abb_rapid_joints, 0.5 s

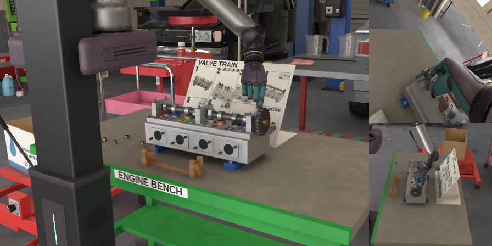R joints -9 76 -42 80 18 60 123, 465 -222 174, 1 -1 -100, -86 -51 0, 3, tips 14 34 124, 16 58 125, 7 45 63, -10 43 56, -22 41 51. Torso joints 915. Base. Camera -734 -826 499, 77 57 -27, 59 -81 -3
MoveAbsJ [-9.4,75.6,-41.7,80.5,17.5,60.4,123.0], vmax, fine, tool0;
g_MoveTo 2.5;
Set_thumb [14.2,34.3,124.0];
Set_index [15.8,58.5,124.5];
Set_middle [6.7,45.2,62.9];
Set_ring [-10.4,43.3,55.9];
Set_little [-22.0,41.4,50.6];
Set_torso [915.4];
Set_base [0.0,0.0,0.0];

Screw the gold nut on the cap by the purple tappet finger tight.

MoveAbsJ [-1.4,78.7,-41.6,69.6,26.9,78.0,140.1], vmax, fine, tool0;
g_MoveTo 0.0;
Set_thumb [15.0,41.5,122.5];
Set_index [16.8,52.7,123.0];
Set_middle [6.6,44.7,63.2];
Set_ring [-10.8,42.7,55.7];
Set_little [-21.2,40.6,51.2];
Set_base [0.0,0.1,0.0];
